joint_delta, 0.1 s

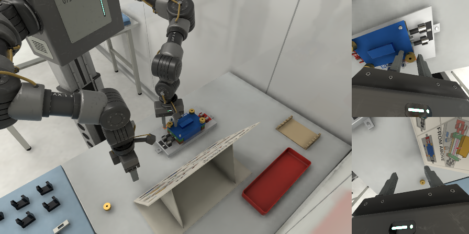R joints 95 37 -120 98 -63 0 -90, 521 -300 122, 0 0 -100, 87 -49 0, 71. L joints 82 -8 -109 70 -71 -1 -61, 503 -34 80, 0 0 -100, -77 -64 0, 36. Torso joints 877. Base. Camera 873 -543 797, -38 57 -73, 85 53 -2

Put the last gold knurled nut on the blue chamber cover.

R498504499499501499500500 L502500501502498501501500
